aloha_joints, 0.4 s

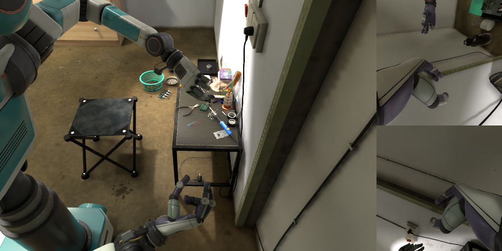R joints 4 14 -23 108 -8 19 124, 497 -6 699, 28 86 43, 95 -31 0, 36, tips 15 22 122, 24 73 123, 7 73 123, -9 31 78, -18 32 70. L joints -37 83 33 122 -83 16 90, 534 329 715, 81 11 -58, -12 99 1, 40, tips 15 -20 122, 24 -75 123, 6 -75 123, -9 -32 79, -18 -32 71. Torso joints 165. Camera 485 -317 1223, -2 70 -72, 100 2 0
[-0.643, 1.453, 0.576, 2.136, -1.457, 0.275, 1.569, 0.43, 0.015, -0.020, 0.122, 0.024, -0.075, 0.123, 0.006, -0.075, 0.123, -0.009, -0.032, 0.079, -0.018, -0.032, 0.071, 0.062, 0.247, -0.408, 1.887, -0.145, 0.332, 2.156, 0.39, 0.015, 0.022, 0.122, 0.024, 0.073, 0.123, 0.007, 0.073, 0.123, -0.009, 0.031, 0.078, -0.018, 0.032, 0.070, 0.165]

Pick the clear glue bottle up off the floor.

[-0.390, 1.261, 0.208, 2.128, -1.180, -0.019, 1.278, 0.43, 0.015, -0.020, 0.122, 0.024, -0.075, 0.123, 0.007, -0.075, 0.123, -0.009, -0.031, 0.077, -0.017, -0.033, 0.071, 0.045, 0.235, -0.387, 1.914, -0.148, 0.305, 2.142, 0.39, 0.015, 0.022, 0.122, 0.024, 0.073, 0.123, 0.007, 0.073, 0.123, -0.009, 0.031, 0.078, -0.018, 0.033, 0.070, 0.165]
